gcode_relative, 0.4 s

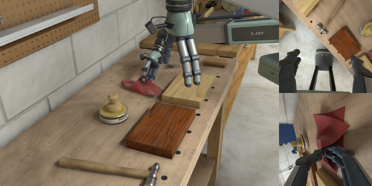R 565 -532 32, 63 46 -63, -51 -37 -78, 0, tips 0 -6 146, 12 6 147, -12 6 147. L 659 -6 314, 0 0 -100, 0 -100 0, 126, tips 0 75 145, 12 -74 147, -12 -74 147. Camera 969 613 615, -28 -84 -47, -94 34 -5

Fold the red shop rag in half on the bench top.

T1 G91 G1 X0.6 Y-0.5 Z-5.4 A-2.7 B3.3 C1.0 S0.0
